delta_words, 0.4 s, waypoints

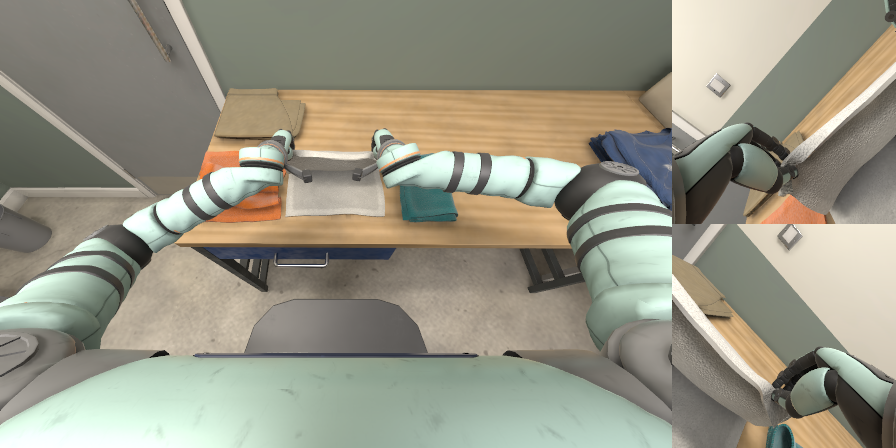R 107 445 440, -1 92 39, 0 -39 92, 0, tips 14 39 102, 19 50 105, 4 49 105. L -121 441 433, 0 92 39, -1 39 -92, 0, tips 15 -37 103, 19 -51 106, 2 -45 104. Base. Head 0 57. Camera 1379, 0 89 46, 100 0 0

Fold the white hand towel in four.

R down 34 near 32 tipaway 1t505529481i497475487m500489494 L down 35 near 33 tipaway 2t504468478i497528485m503509495 B500500500 E499500
